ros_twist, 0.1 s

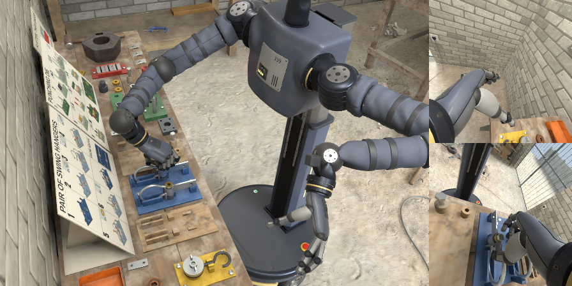R 500 -35 60, 0 0 -100, -80 60 0, 16, tips 17 25 107, 18 69 108, 6 44 74, -10 40 66, -22 39 59. L 448 482 247, 78 -13 -61, -4 -99 15, 96, tips 15 12 123, 21 -106 124, 4 -106 125, -13 -107 122, -28 -104 102. Base. Camera 864 797 1025, -41 -60 -69, -84 54 3

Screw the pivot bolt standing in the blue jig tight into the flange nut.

right_twist: {linear: {x: 0.000, y: 0.000, z: 0.000}, angular: {x: 0.00, y: 0.00, z: 0.00}}
right_gripper: {position: 0.009}
right_thumb: {thumb_x: 0.000, thumb_y: 0.025, thumb_z: 0.000}
right_index: {index_x: 0.000, index_y: -0.025, index_z: 0.000}
right_middle: {middle_x: 0.000, middle_y: 0.000, middle_z: 0.000}
right_ring: {ring_x: 0.000, ring_y: 0.000, ring_z: 0.000}
right_little: {little_x: 0.000, little_y: 0.000, little_z: 0.000}
left_twist: {linear: {x: 0.000, y: 0.000, z: 0.000}, angular: {x: 0.00, y: 0.00, z: 0.00}}
left_gripper: {position: 0.096}
left_thumb: {thumb_x: 0.000, thumb_y: 0.000, thumb_z: 0.000}
left_index: {index_x: 0.000, index_y: 0.000, index_z: 0.000}
left_middle: {middle_x: 0.000, middle_y: 0.000, middle_z: 0.000}
left_ring: {ring_x: 0.000, ring_y: 0.000, ring_z: 0.000}
left_little: {little_x: 0.000, little_y: 0.000, little_z: 0.000}
cmd_vel: {linear: {x: 0.000, y: 0.000}, angular: {z: 0.00}}
